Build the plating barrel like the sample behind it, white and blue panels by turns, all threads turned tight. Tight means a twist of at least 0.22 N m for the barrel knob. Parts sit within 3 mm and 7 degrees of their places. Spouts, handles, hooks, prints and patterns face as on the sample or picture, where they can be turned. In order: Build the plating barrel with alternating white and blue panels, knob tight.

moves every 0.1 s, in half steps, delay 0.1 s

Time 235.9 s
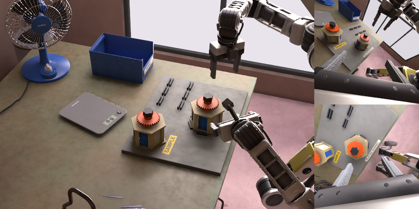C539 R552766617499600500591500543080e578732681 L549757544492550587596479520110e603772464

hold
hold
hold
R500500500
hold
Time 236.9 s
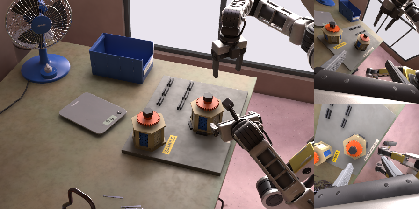C539 R554766617500600500591500543080e579732681 L549757544492550587596479520110e603772464

done
